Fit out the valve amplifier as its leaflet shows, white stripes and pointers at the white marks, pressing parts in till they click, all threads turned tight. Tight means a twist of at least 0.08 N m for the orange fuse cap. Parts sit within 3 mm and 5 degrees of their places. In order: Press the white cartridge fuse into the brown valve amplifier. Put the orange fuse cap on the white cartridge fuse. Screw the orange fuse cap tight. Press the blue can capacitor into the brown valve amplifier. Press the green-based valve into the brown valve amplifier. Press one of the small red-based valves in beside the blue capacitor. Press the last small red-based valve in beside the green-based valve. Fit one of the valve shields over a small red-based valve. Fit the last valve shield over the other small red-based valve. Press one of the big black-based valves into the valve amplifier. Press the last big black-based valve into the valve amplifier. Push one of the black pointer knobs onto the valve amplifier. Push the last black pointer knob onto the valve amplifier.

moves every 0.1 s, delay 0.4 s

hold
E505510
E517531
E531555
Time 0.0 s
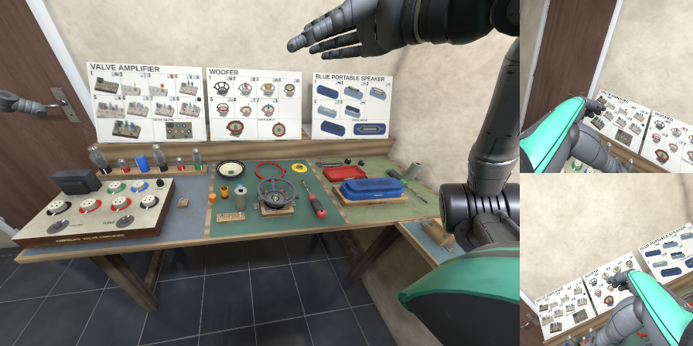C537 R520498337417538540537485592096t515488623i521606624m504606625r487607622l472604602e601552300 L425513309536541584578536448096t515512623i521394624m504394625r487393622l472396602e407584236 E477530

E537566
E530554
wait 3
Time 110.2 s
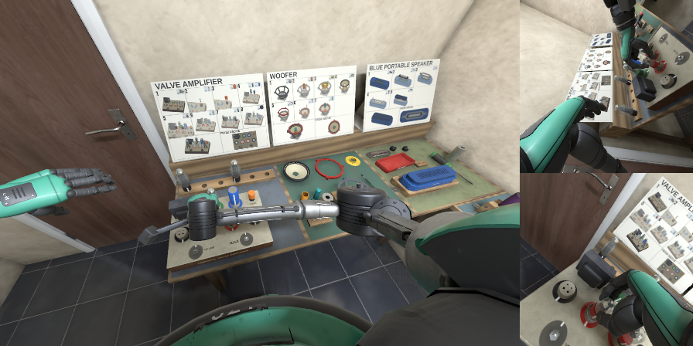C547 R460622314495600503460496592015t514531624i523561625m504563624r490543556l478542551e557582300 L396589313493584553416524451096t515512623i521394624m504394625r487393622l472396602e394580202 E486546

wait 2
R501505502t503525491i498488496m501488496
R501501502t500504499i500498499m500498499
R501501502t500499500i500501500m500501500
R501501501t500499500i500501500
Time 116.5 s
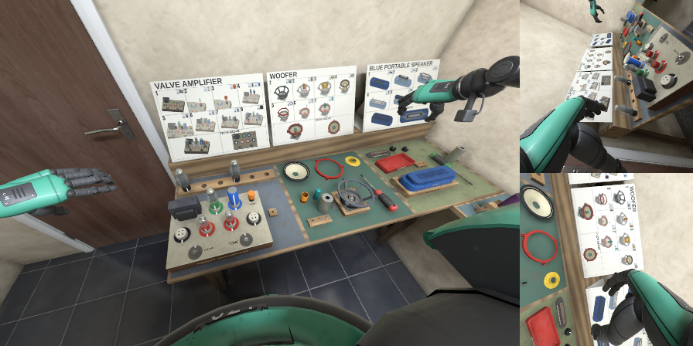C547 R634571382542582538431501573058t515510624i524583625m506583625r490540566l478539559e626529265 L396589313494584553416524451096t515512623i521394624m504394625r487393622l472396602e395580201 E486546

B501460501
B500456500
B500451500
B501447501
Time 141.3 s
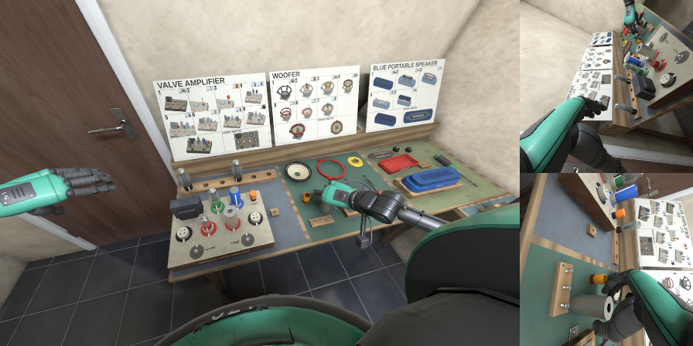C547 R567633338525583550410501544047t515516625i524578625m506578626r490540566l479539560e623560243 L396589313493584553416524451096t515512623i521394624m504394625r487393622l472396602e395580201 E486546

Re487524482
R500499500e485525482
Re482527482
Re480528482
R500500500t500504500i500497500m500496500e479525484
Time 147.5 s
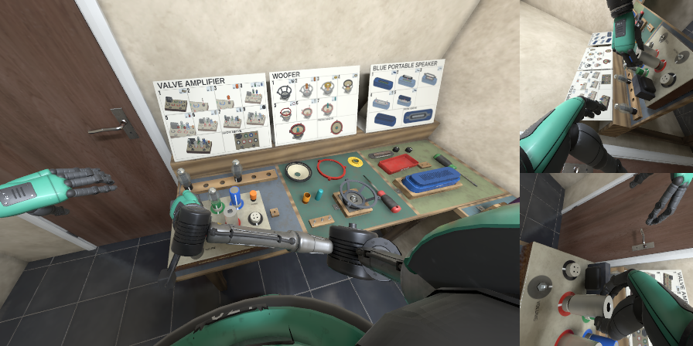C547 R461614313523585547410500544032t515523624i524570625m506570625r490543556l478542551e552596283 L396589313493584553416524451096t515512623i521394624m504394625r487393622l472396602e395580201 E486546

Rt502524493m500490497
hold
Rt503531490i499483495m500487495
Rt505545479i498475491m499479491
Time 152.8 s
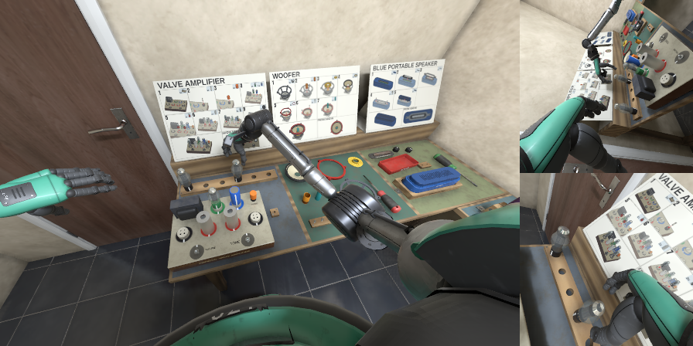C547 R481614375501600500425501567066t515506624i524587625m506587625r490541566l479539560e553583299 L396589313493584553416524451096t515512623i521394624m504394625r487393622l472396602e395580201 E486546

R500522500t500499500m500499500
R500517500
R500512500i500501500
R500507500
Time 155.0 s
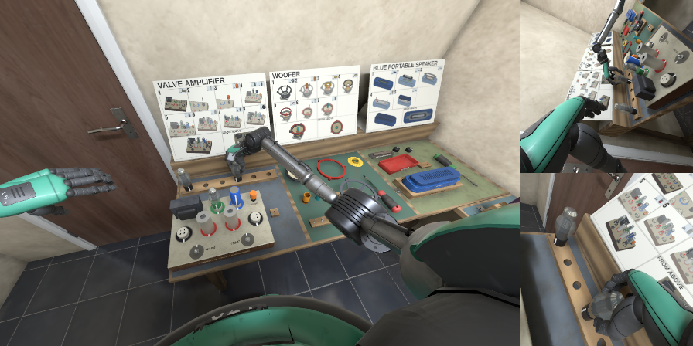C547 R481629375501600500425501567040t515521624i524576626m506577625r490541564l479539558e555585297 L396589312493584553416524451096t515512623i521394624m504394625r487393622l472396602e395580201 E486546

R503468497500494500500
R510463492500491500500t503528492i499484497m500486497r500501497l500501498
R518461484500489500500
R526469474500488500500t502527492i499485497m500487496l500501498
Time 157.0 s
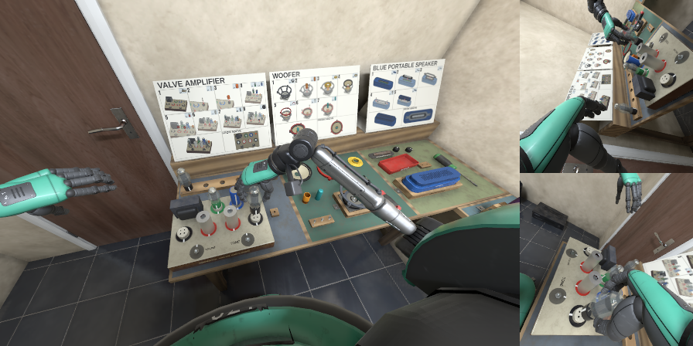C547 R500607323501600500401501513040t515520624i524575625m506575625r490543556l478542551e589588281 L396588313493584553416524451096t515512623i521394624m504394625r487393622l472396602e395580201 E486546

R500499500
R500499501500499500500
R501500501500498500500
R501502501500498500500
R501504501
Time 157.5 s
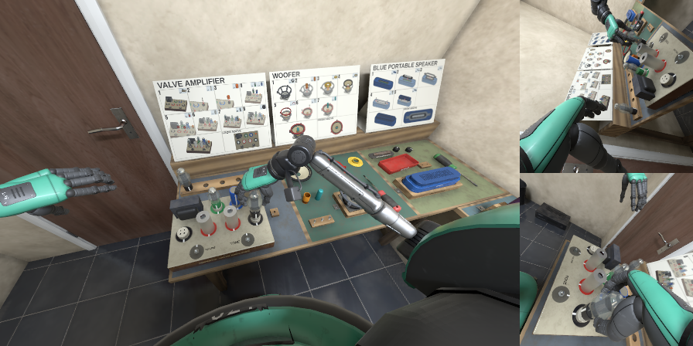C547 R500610323501600500401501512040t515521624i524576625m506576625r490543556l478542551e589588279 L396588312493584553416524451096t515512623i521394624m504394625r487393622l472396602e395580201 E486546

R500504500500499500500
R500506500
R500508500
R500506499
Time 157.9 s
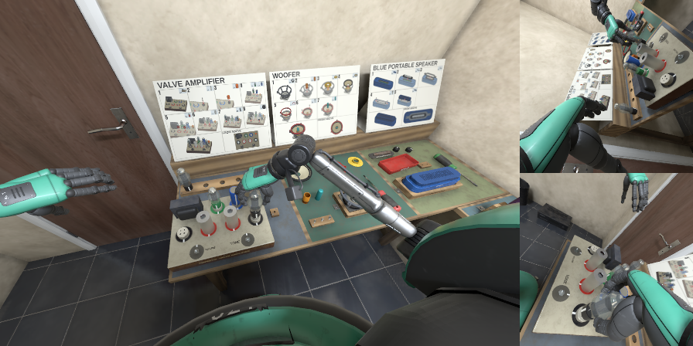C547 R500611323501600500400501510040t515521624i524576625m506576625r490543556l478542551e590588279 L396589312493584553416524451096t515512623i521394624m504394625r487393622l472396602e395580201 E486546

Ri498485497m500487496
Rt502528492
R500502501
Rt502530491i498483497m500485496
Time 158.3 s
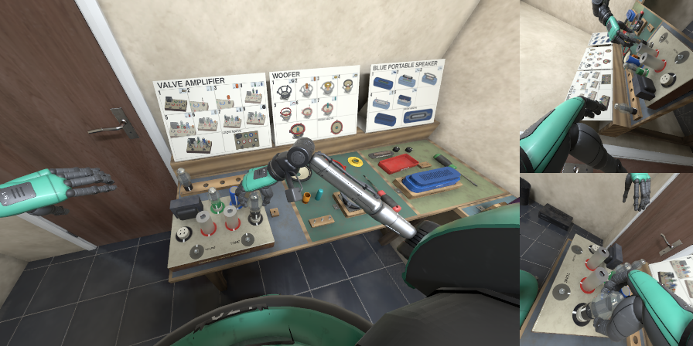C547 R500613323501600500400501509040t516521624i524576625m506576625r490543556l478542551e590588279 L396588313493584553416524451096t515512623i521394624m504394625r487393622l472396602e395580201 E486546

R500504500t503540485i497478495m499481494
R500507500t504541484i497477494m499480493
R501510500
R501511500
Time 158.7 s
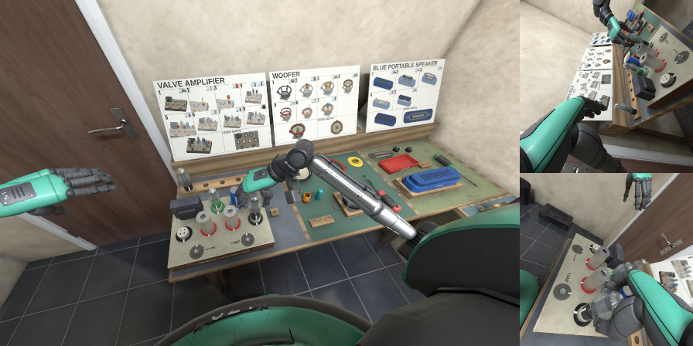C547 R500613323501600500400501509040t516521624i524576625m506576625r490543556l478542551e590588279 L396589312493584553416524451096t515512623i521394624m504394625r487393622l472396602e395580201 E486546

R501512500
R501512501
R501509501
R500509501
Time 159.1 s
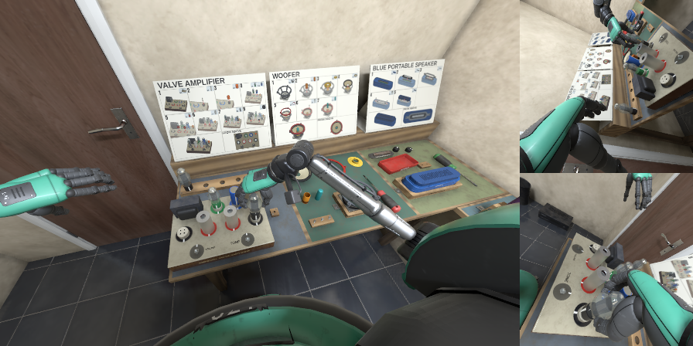C547 R500614323500600500400500509039t516521624i524575625m505575625r490543556l478542551e590589279 L396588313493584553416524451096t515512623i521394624m504394625r487393622l472396602e395580202 E486546

hold
hold
R500504501t503536488i498482496m500484495
R501500501t501516497i499492499m500493499
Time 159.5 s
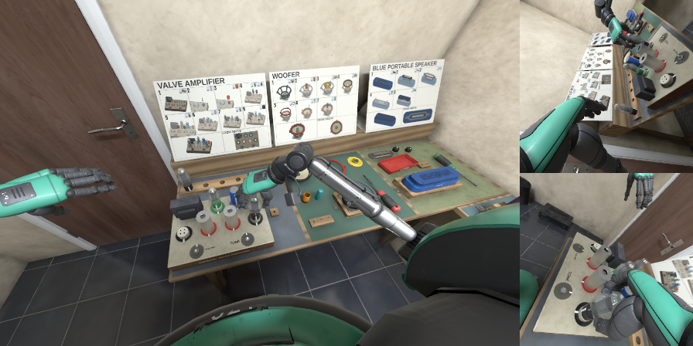C547 R500615323500600500400500509039t516521624i524575625m505575624r490543556l478542551e590589279 L396588313493584553416524451096t515512623i521394624m504394625r487393622l472396602e394580202 E486546

R500500501t500499500i500501500m500500501
Rt500499500m500501500
Rt500499500i500501500m500502500
Rt500499500i500502500
Rt500496500i500504500m500504500r500500501
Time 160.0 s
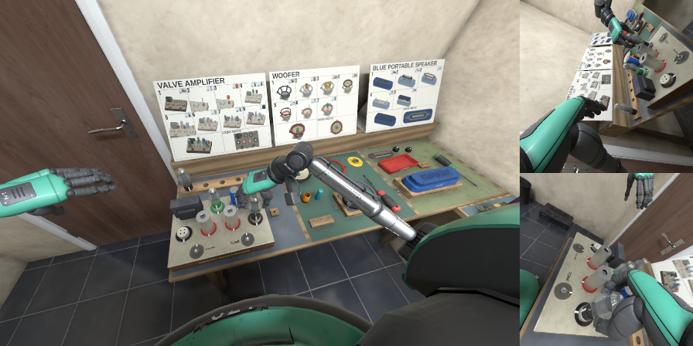C547 R500615323501600500400501509040t516520624i524575625m505575625r490543556l478542551e590589278 L396588313493584553416524451096t515512623i521394624m504394625r487393622l472396602e395580202 E486546

Rt500489499i500510500m500510500r500497503l500500503
Rt499491500i500507500m501508500r500498506l501498505
Rt499495500i500503500m501503500r500499504l500499503
Rr500500503l500498504 Li501500500r500511501l500502501
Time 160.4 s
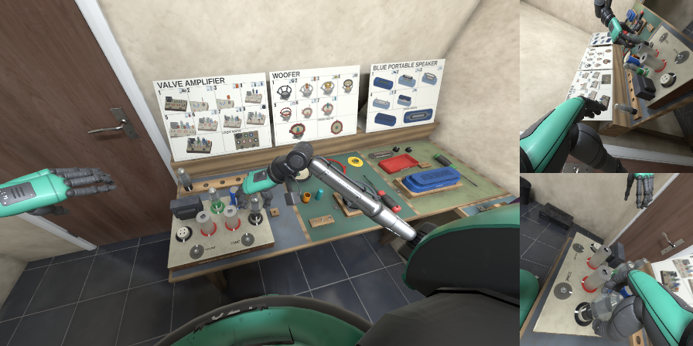C547 R500615323501600500400501509045t516517624i524577625m505577625r490543556l478542551e590589278 L396588313493584553416524451096t515512623i521394624m504394625r487393622l472396602e395580201 E486546

Rt500501500r500500502l500499504 Li502500500m501500500r500542494l502524507
Rr500500502l501499503 Li502500500m502500500r502563467l506554496
Rr500500502 Lr503549448l507560468
Rr500500502l501500501 Ll504536455
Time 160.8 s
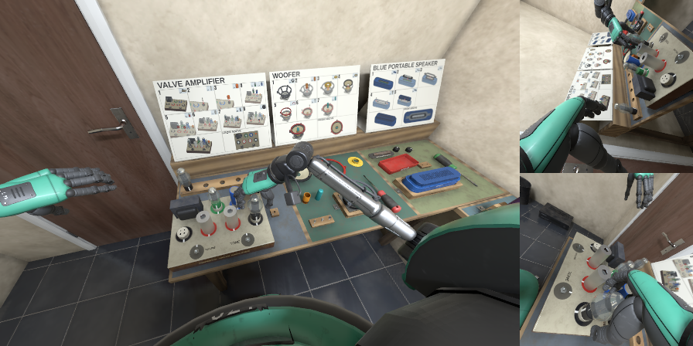C547 R500615323501600500400501509062t515508624i524585625m506585625r490540561l478540555e590589278 L396588312493584553416524451096t515512623i521394624m504394625r487393622l472396602e395580201 E486546

Rr500500502l500500501 Ll501509466
Rr500500502 Lr500500496l500499488
Li500502501r500499495l501499494
R501495500 L503500504499499500500t500494501i500509501m500506500
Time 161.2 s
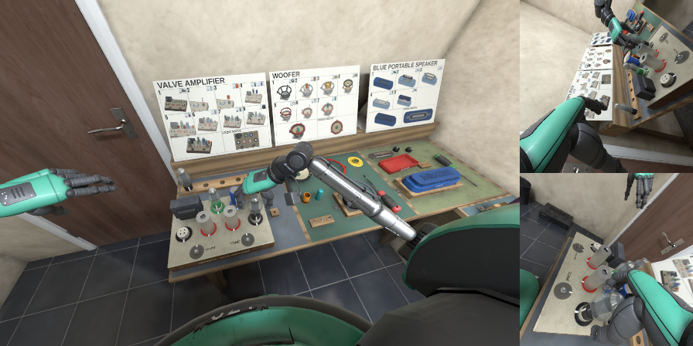C547 R500615323501600500400501509061t515508624i524585625m506585625r490540564l479539559e590589278 L396588312493584553416524451096t515512623i523394624m506394625r489458589l477452596e395580201 E486546

R501487500 L507502511497498499500t500489501i500514501m500512500
R501476500501500501500 L512504520495496498500t500488501i501512500m500512500
R501467500503500502500 L517506528493494497500t500488500i501504500m500512500
R506460503507500503500 L522509535490492497500t500495500i500504500m500505500
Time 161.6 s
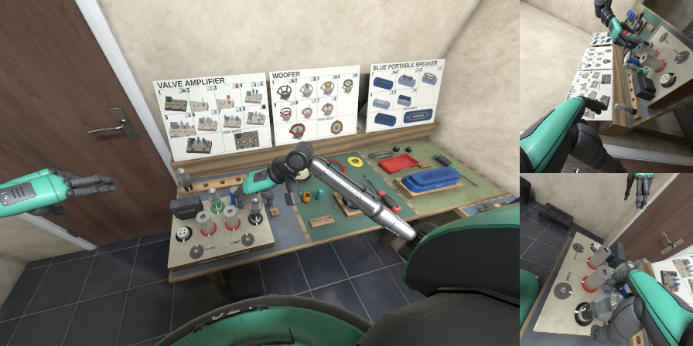C547 R500615323501600500400501509061t515508624i524585625m506585625r490540566l479539560e590589278 L396588312493584553416524451096t515512623i523395624m506394625r490461569l479461562e395580201 E486546

R513455506510501504500 L526513542488491496500t500495500m500505500
R526462512511501504500e520488495 L528517545488490496500t500487500i499507500m500505500r500500499l500500499
R538477519511501504500e528488483 L529520546488490496500t500498500i500501500m500502500r500499500l500500501
R547490523511500505500e533488473 L530520546488490496500l500500501
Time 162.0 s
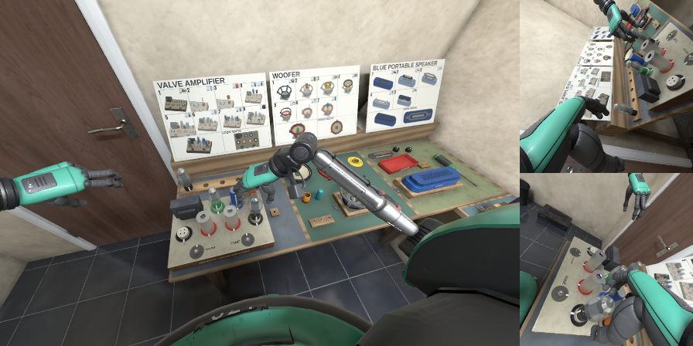C547 R500606323500600502400499509061t515508624i524585625m506585625r490540566l479539560e590587280 L400590320493588547420523445075t515498624i524409626m506408625r490460566l479461559e391578208 E486546

R550497525511500505500 L530519547488490496500r500500501
R550501526511501505500 L530517545488490496500
R549501526512501504500 L528514543489490496500
R547502525512501504500 L524513537490492497500
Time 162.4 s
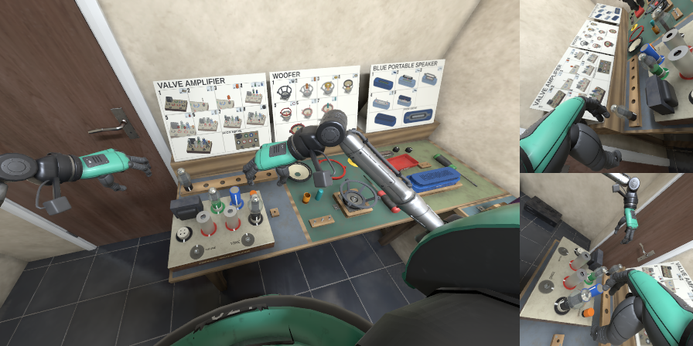C547 R510591329494598517401492510061t515508624i524585625m506585625r490540566l479539560e598582278 L411598337493596529429516431059t515489624i523415626m506414625r490460566l479461559e391578228 E486546

R544501523511501504500 L519513530492493497500
R539501520509501503500 L513512520495495498500
R532501516507500502500 L507511510497497499500
R523501512505500502500 L502508503
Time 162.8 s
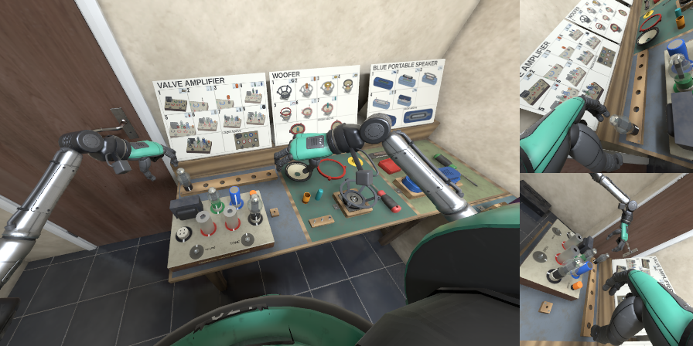C547 R532590341486592535402483508061t515508624i524585625m506585625r490540566l479539560e610579261 L423606356497600508442505419065t515494624i524413626m506413625r490460567l479461560e404578256 E486546

R515500508504500501500
R508500504
R503500501
hold
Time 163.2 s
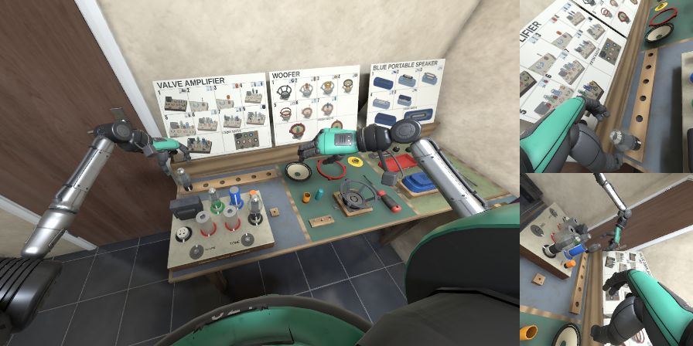C547 R546591348482587546403477506061t515508624i524585625m506585625r490540566l479539560e610580256 L428610363500600501447501415066t515494624i524413626m506413625r490460567l479461560e408577262 E486546

hold
R500500500
hold
L500501500t500496500i500503500m500503500
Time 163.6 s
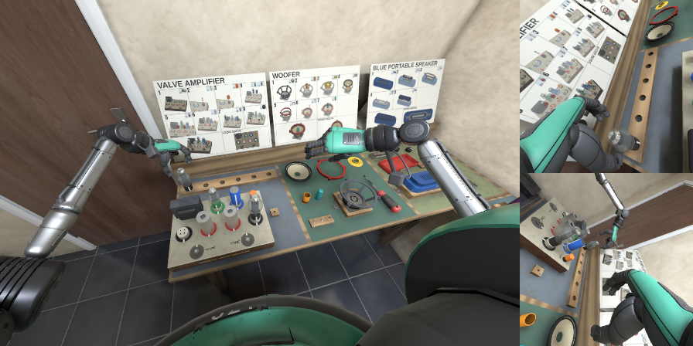C547 R551591351481585549403476505061t515508624i524585625m506585625r490540566l479539560e609581255 L428612363500600501447501415066t515494624i524413626m506413625r490460567l479461560e409578262 E486546

L499508499t500493500i500502500r500500499l500500499
L499515499t501476497i499511499m500511498r500500497l500500498
L499522499500499500500t500499500i500501500m500501500r499500500l500500499
L499524499i501500500m501499500r500500501l500500501
L500523499i501497500l500500501
L500518500
L500512500
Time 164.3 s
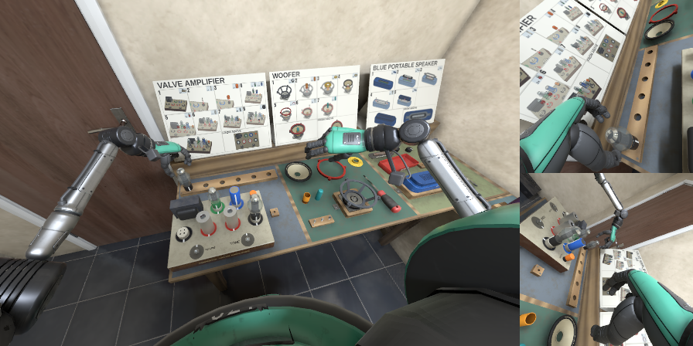C547 R551591351482585549403476505061t515508624i524585625m506585625r490540566l479539560e610581256 L428615363500600501447501415050t515483624i523418625m506418625r490460565l479461559e409578261 E486546

L500508500
hold
hold
hold
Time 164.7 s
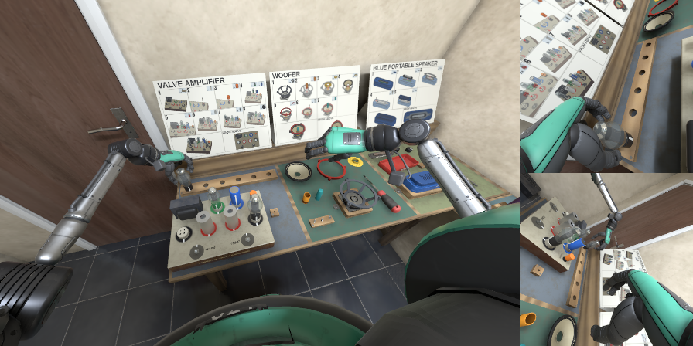C547 R551591351482585549403476505061t515508624i524585625m506585625r490540566l479539560e610581256 L427624363500600501448501415056t515489624i524417625m507417625r490460566l479461560e411581260 E486546

Lt500495500i500504500m500503500
Lt500494500i500509500m500509500
L499500500t500494500i500505500m500510500
Lt500496500i500505500m500504500
Lt500501500i499500500m499500500
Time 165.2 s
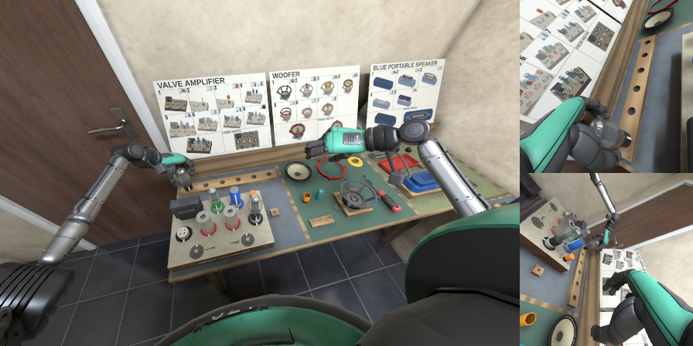C547 R551591351482585549403476505061t515508624i524585625m506585625r490540566l479539560e610581256 L427626363500600501448501414056t515489624i524417625m507417625r490460566l479461560e411581260 E486546

Lt501488498i499506499m499505499r500500498l500500499
Lt501477495i499511498m499511497r500500497l501500497
Lt502470492i499514497m500514496
L500498500t502472493i499514497r500500497l501499497
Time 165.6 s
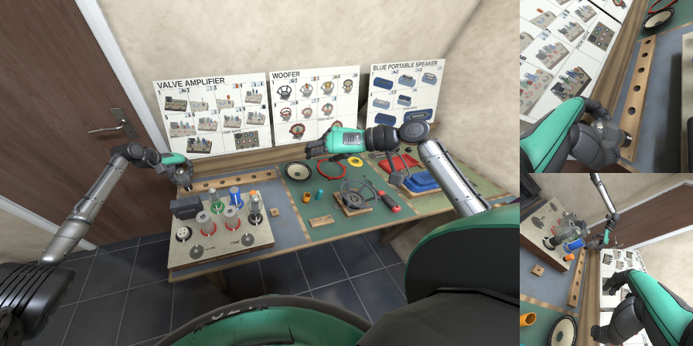C547 R551591351482585549403476505061t515508624i524585625m506585625r490540566l479539560e610581256 L427626363500600501448501414045t515484625i524425625m506424625r490460566l479461560e411581260 E486546

L500490500t502471492i498516497m500516495r500500497
L498483497500501500500r500500497l500500498
L492479487500502500500r500500497l500500498
L485480475500504500500t502479495i499511498m500511497l500500498
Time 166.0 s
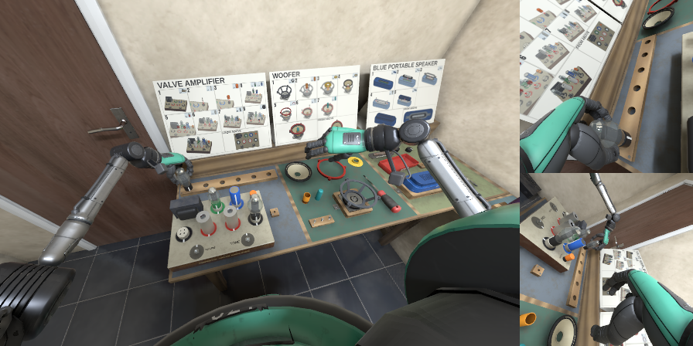C547 R551591351482585549403476505061t515508624i524585625m506585625r490540566l479539560e610581256 L427626363500600501448501414040t515481624i524426625m506425625r490460563l479461557e411581260 E486546

L480479463500506500500t502479496i499510498r500499497l500499498
L479477455499507500500t502478495i499511498l500499498
L484474451499507500500t502477495m499512497r499499498
L492471451499507499500t502476495r499499499l500499499
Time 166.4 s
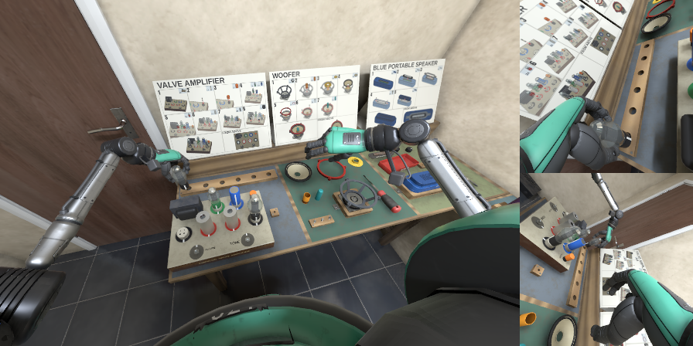C547 R551591351482585549403476505061t515508624i524585625m506585625r490540566l479539560e609581255 L425620359499600501447501415040t515481624i524427625m506426625r491460559l479460554e409580258 E486546

L501468453499507499500l500499499
L509466455499507499500t502477495r500498499
L518466457499507500500
L527470460499507500500
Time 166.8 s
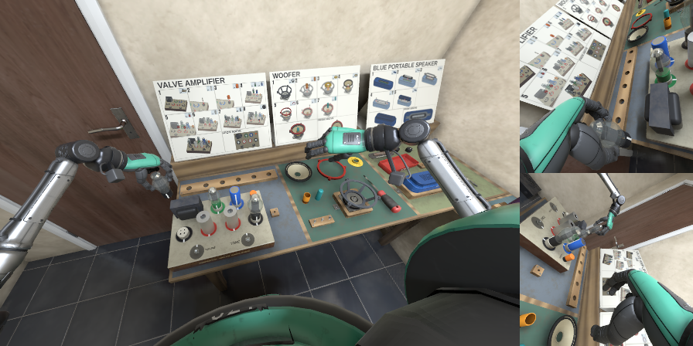C547 R551591351482585549403476505061t515508624i524585625m506585625r490540566l479539560e610581256 L418610341499600502439500421040t515482624i524426625m506426625r490459557l479459552e398580245 E486546

L536478463499507499500t502479495
L540489467499507499500
L536509474499507499500m500511497
L528526482499506500500t502478495
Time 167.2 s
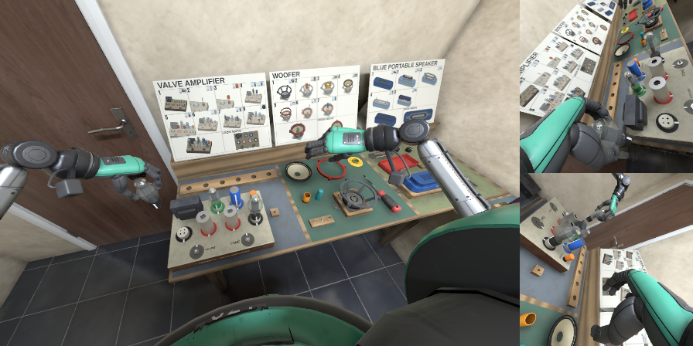C547 R551591351482585549403476505061t515508624i524585625m506585625r490540566l479539560e610581256 L423596323498600502431500427040t515482624i524426625m506426625r490457556l478458551e391577231 E486546

L517533490499505499500t502476494i499512497m500512496
L508530496500504499500
L503523499
L501514500500501500500t502475494
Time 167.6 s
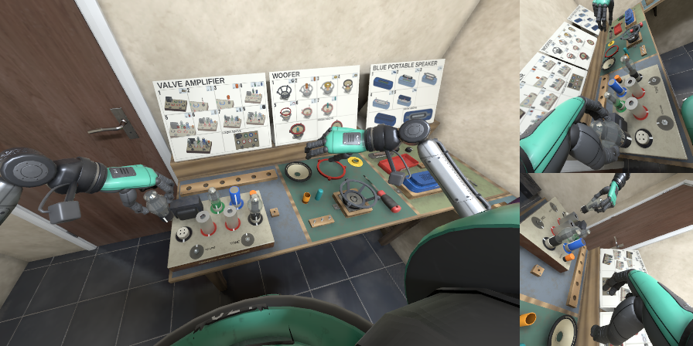C547 R551591351482585549403476505061t515508624i524585625m506585625r490540566l479539560e609581256 L438596311499600501425500434041t515482624i524427625m506426625r490457556l478458551e389577225 E486546

L500506500
Lt502474494m500513496
hold
hold
